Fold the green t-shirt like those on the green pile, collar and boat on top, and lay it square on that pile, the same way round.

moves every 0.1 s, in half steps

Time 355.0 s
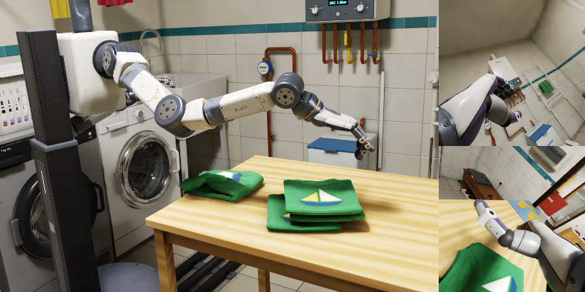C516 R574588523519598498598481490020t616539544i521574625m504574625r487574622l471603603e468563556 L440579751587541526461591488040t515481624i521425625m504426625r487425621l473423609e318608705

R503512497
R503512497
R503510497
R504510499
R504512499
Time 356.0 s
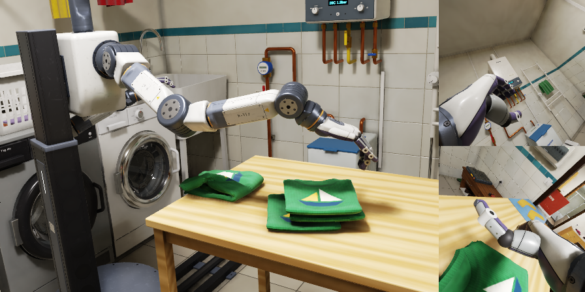C516 R575593522519598498598481489020t616539544i521574625m504574625r487574622l471603603e470564558 L440579751587541526461591488040t515481624i521425625m504426625r487425621l473423609e318608705

R503512497
R503512497
R503512500
R503512500
R501512499
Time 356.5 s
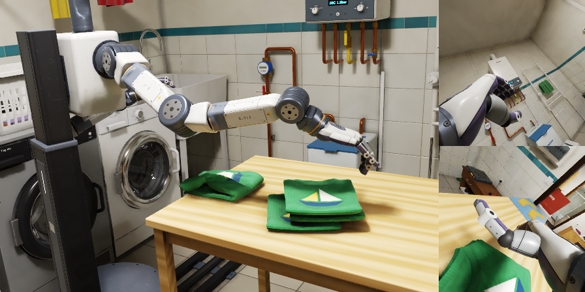C516 R576597522518598498598481489020t616539544i521574625m504574625r487574622l471603603e470564558 L440579751587541526461591488040t515481624i521425625m504426625r487425621l473423609e318608705

R501512499
R501512499
R501512499
R501512499
R501512499
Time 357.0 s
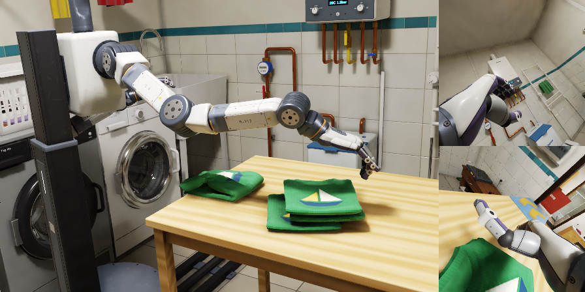C516 R576600522518598498598481489020t616539544i521574625m504574625r487574622l471603603e471564559 L440579751587541526461591488040t515481624i521425625m504426625r487425621l473423609e318608705

R503512500
R503512500
R500512500
R500514500
R500514500
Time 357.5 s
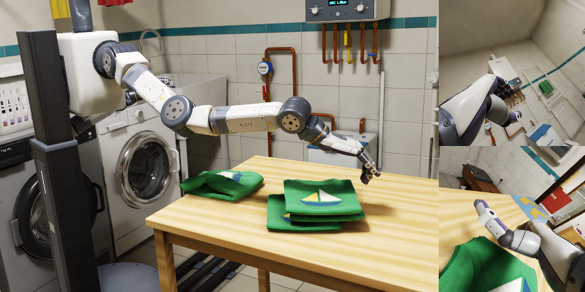C516 R577603521519598498598481489020t616539544i521574625m504574625r487574622l471603603e472565560 L440579751587541526461591488040t515481624i521425625m504426625r487425621l473423609e318608705

R500514500500502500500
R500512500
R500512500
R500512500
R500512500
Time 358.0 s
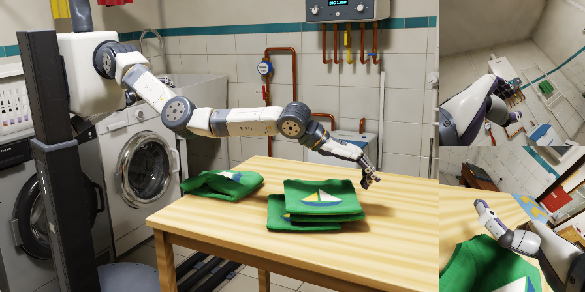C516 R577606522518598498598481489020t616539544i521574625m504574625r487574622l471603603e472566561 L440579751587541526461591488040t515481624i521425625m504426625r487425621l473423609e318608705

R500512500
R500512500
R500512500
R500512500
R500512500
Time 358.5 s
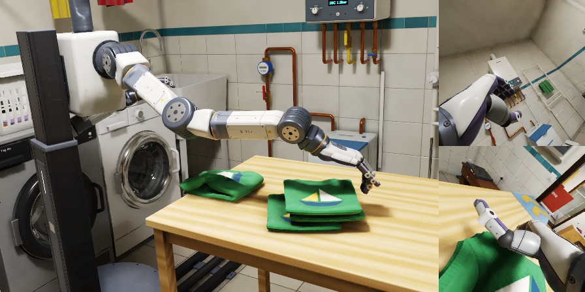C516 R577609522518598498598481489020t616539544i521574625m504574625r487574622l471603603e472566561 L440579751587541526461591488040t515481624i521425625m504426625r487425621l473423609e318608705

R500514500
R500512500
R500512500
R500512500
R500514500
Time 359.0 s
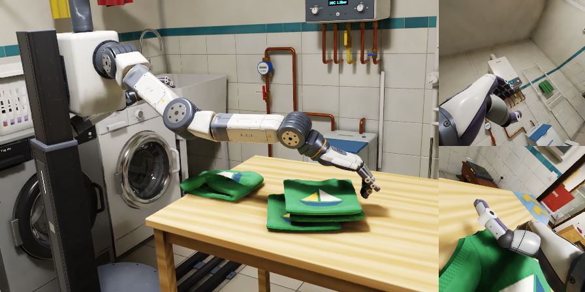C516 R577612522519598498598481489020t616539544i521574625m504574625r487574622l471603603e473567562 L440579751587541526461591488040t515481624i521425625m504426625r487425621l473423609e318608705

R500514500
R500512500
R500512500
R500510500
R500508500
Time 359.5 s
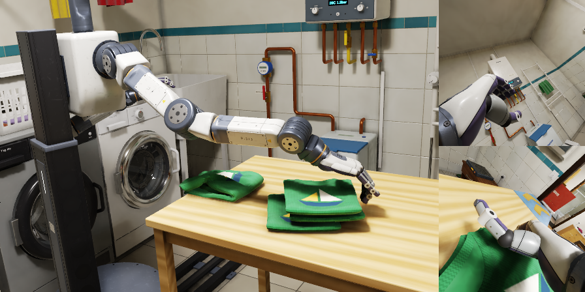C516 R577615521518598498598481489020t616539544i521574625m504574625r487574622l471603603e473567563 L440579751587541526461591488040t515481624i521425625m504426625r487425621l473423609e318608705

hold
hold
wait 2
R497500500
R494500500
R492500500
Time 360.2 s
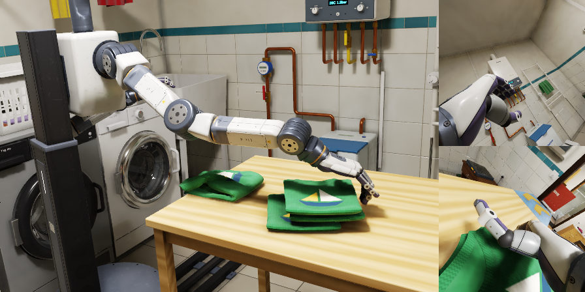C516 R576616521518598497598481489020t616539544i521574625m504574625r487574622l471603603e473568563 L441579751587541526461591488040t515481624i521425625m504426625r487425621l473423609e318608705

R490500501
R489500502
R489500502
R487500501501500499500
R487502501
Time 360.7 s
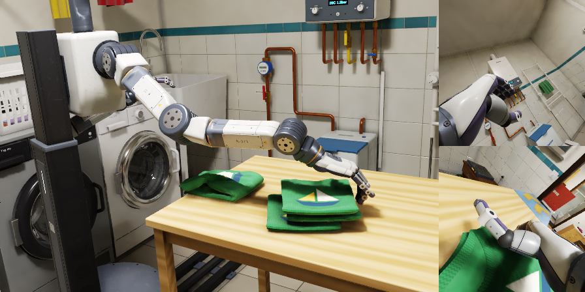C516 R574616522519598498598481489020t616539544i521574625m504574625r487575622l471603603e469571562 L441579751587541526461591488040t515481624i521425625m504426625r487425621l473423609e318608705

R487502501
R487500501
R487500501
R487500501
R487500501
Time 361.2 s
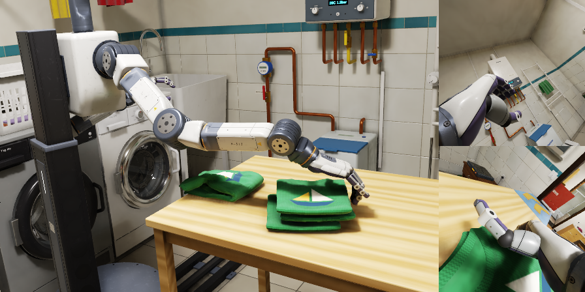C516 R571616522519598498597481488020t616539544i521574625m504574625r487575622l471603603e465574560 L441579751587541526461591488040t515481624i521425625m504426625r487425621l473423609e318608705

R487500501
R487500501
R487500501
R487500501
R489500502
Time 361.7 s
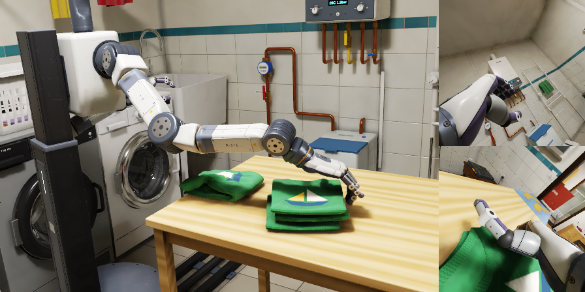C516 R567616522519598498597481488020t616539544i521574625m504574625r487574622l471603603e461576560 L441579751587541526461591488040t515481624i521425625m504426625r487425621l473423609e318608705

R489500502
R487500501
R487500501
R489500502
R491500502
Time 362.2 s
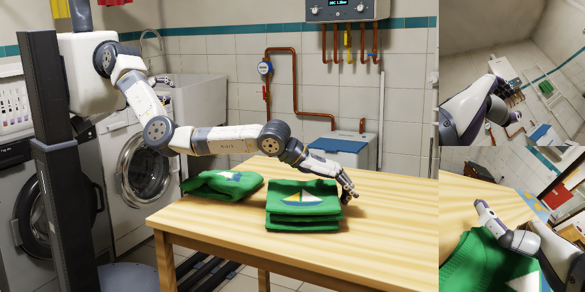C516 R564616523519598498597481488020t616539544i521574625m504574625r487574622l471603603e458578559 L441579751587541526461591488040t515481624i521425625m504426625r487425621l473423609e318608705

R493500501
hold
hold
hold
R500502500500498500500
R501502499
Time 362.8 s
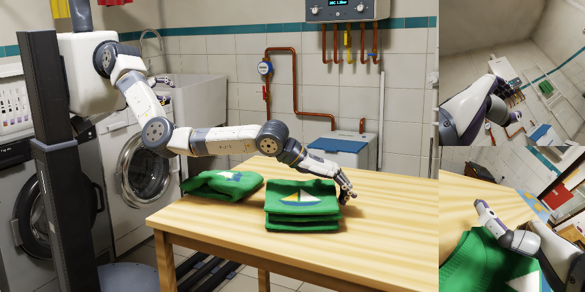C516 R564616523519598498597481489020t616539544i521574625m504574625r487574622l471603603e457578559 L441579751587541526461591488040t515481624i521425625m504426625r487425621l473423609e318608705

R506504497500498500500
R508506500500496500500
R510508505
R508508506500496500500
R507508507
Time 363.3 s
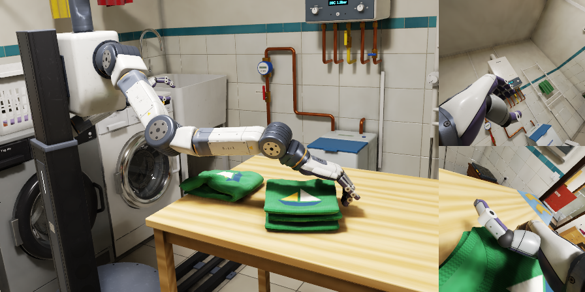C516 R565617523519598499598481492020t616539544i521574625m504574625r487574622l471603603e459577560 L441579751587541526461591488040t515481624i521425625m504426625r487425621l473423609e318608705

R505506509500496500500
R504506510
R504506510500496500500
R504506510
R502504511500496500500
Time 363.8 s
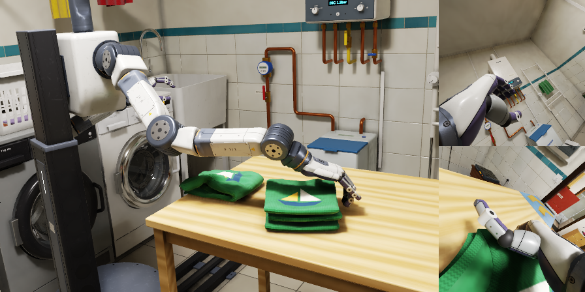C516 R567619526519598499598481494020t616539544i521574625m504574625r487574622l471603603e460578560 L440579751587541526461591488040t515481624i521425625m504426625r487425621l473423609e318608705

R502504511
R502504511500498500500
R501504513500498500500
R501504513
R499504511500498500500
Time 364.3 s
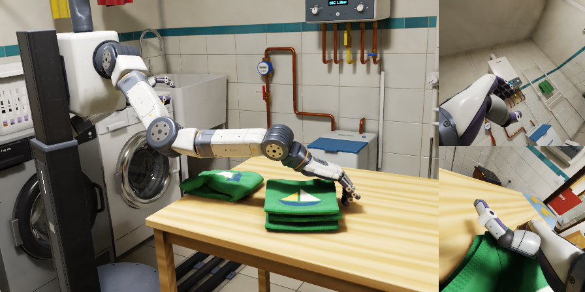C516 R567620529519598499598481496020t616539544i521574625m504574625r487574622l471603603e460579561 L440579751587541526461591488040t515481624i521425625m504426625r487425621l473423609e318608705

R499502511
R498502513500498500500
R498500513500498500500
R498502513500498500500
R498502513500498500500
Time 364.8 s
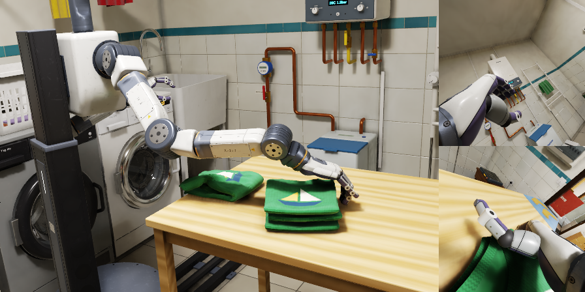C516 R567620532519598500598481498020t616539544i521574625m504574625r487574622l471603603e459580562 L440579751587541526461591488040t515481624i521425625m504426625r487425621l473423609e318608705

R498502513
R499500511500498500500
R498500510
R500500508
R497500506
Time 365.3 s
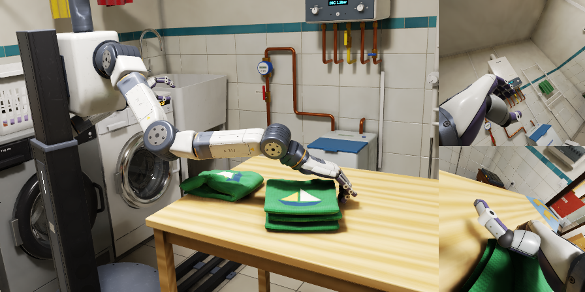C516 R566621535519598500598481499020t616539544i521574625m504574625r487574622l471603603e457582562 L440579751587541526461591488040t515481624i521425625m504426625r487425621l473423609e318608705

R500500503
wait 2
R500500500
hold
R499500501500498500500
R496500501
R493500504500496500500
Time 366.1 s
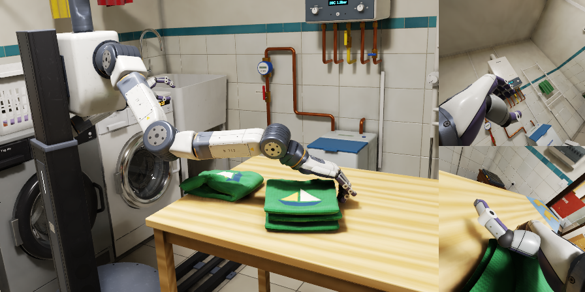C516 R566621535519598500598481500020t616539544i521574625m504574625r487574622l471603603e457582562 L441579751587541526461591488040t515481624i521425625m504426625r487425621l473423609e318608705

R488500505500494500500
R488500505500492500500
R488500505500494500500
R488500505500494500500
R488500505500494500500i500499500
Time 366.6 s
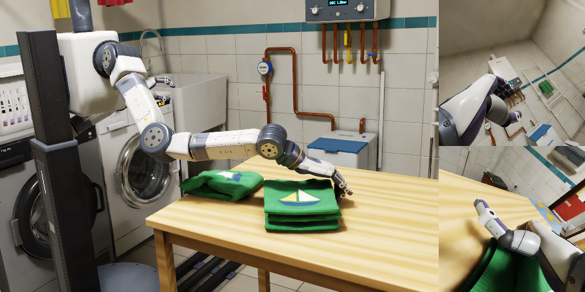C516 R563621536519598501598481505020t616539544i521574625m504574625r487574622l471603603e454583561 L441579751587541526461591488040t515481624i521425625m504426625r487425621l473423609e318608705

R488500505500494500500i500498500
R488500505500494500500
R488500505500494500500i500497499
R488500505500492500500
R488500505501492501500
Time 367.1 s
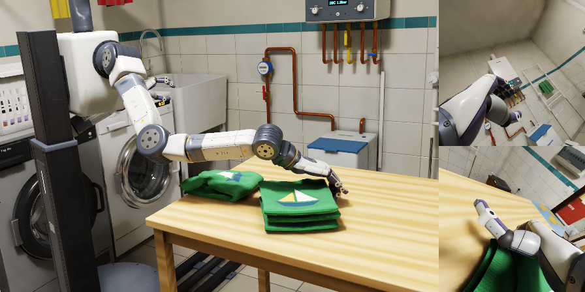C516 R561621538519598501598481510019t616539544i521573625m504574625r487574622l471603603e452584561 L441579751587541526461591488040t515481624i521425625m504426625r487425621l473423609e318608705

R489500502501494501500i500500499
R489500502500494500500i500502500
R487500504500494500500i500503501
R488498505500494500500
R488498505500492500500i500500501
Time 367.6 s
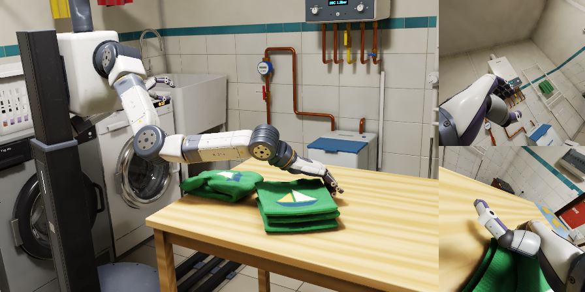C516 R557620539519598503597481516021t616539544i521576625m504574625r487574622l471603603e450584560 L440579751587541526461591488040t515481624i521425625m504426625r487425621l473423609e318608705

R488500505501492499500i500498501
R487502504500492500500i500496501
R487502504500492500500i500494500
R489502502500492500500i500494498
R489502502500492500500i500498499
